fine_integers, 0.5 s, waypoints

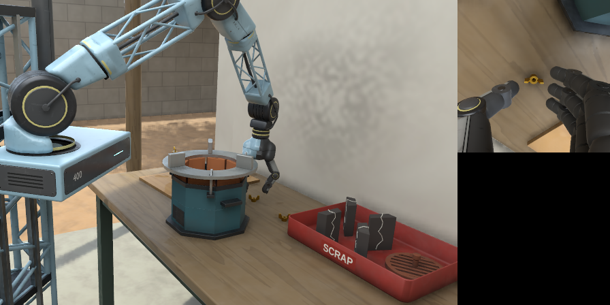R 483 580 58, -4 -1 -100, -100 -8 4, 48, tips 0 -37 176, 30 34 178, 0 34 178, -30 34 178. Base. Camera 679 -915 576, -19 95 -26, 98 21 5
48340,58002,5788,22914,-21072,-352,4764,0,-3677,17568,3034,3447,17819,0,3417,17805,-3034,3410,17788,0,0,0

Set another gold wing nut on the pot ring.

48187,58040,2426,22737,-21249,-351,3407,0,-3025,17568,3034,2681,17816,0,2648,17802,-3034,2681,17786,-3,2,-2
